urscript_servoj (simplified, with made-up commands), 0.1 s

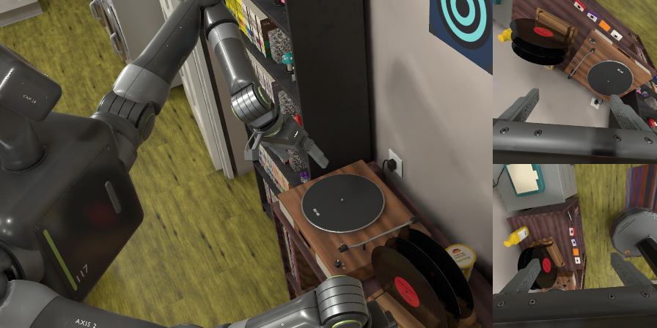R joints 59 -11 64 15 -114 74, 625 24 455, 0 25 -97, -72 -67 -17, 110. L joints -21 104 140 54 -67 -43, 358 449 472, 35 27 -89, -92 28 -28, 110. Torso joints 931. Camera 854 -541 1426, -42 64 -65, 89 42 -17
right: servoj([1.0267, -0.1855, 1.1197, 0.2696, -1.9854, 1.2979])
right: rq_move(0)
left: servoj([-0.3632, 1.8120, 2.4506, 0.9383, -1.1774, -0.7479])
left: rq_move(0)
set_torso([0.931])

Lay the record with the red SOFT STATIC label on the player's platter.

right: servoj([1.0284, -0.1842, 1.1175, 0.2706, -1.9861, 1.2979])
left: servoj([-0.3735, 1.8326, 2.4481, 0.9403, -1.1579, -0.7362])
